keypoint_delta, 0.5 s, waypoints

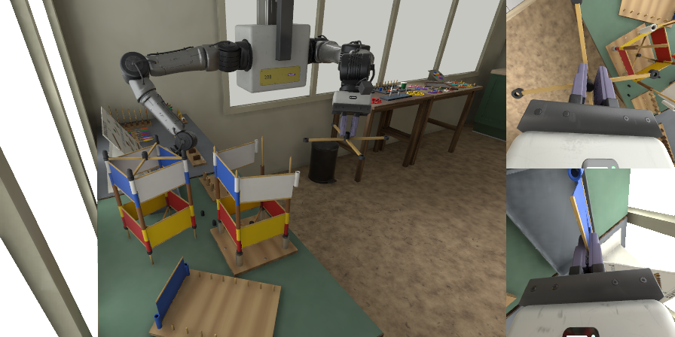R -366 563 966, -61 76 -24, -70 -65 -28, 2. L 253 285 715, -11 88 -46, -97 -1 23, 14. Camera 676, 0 48 87, 100 1 0

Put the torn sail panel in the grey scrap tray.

R494510502497497499503503502 L500500500514500496486499503
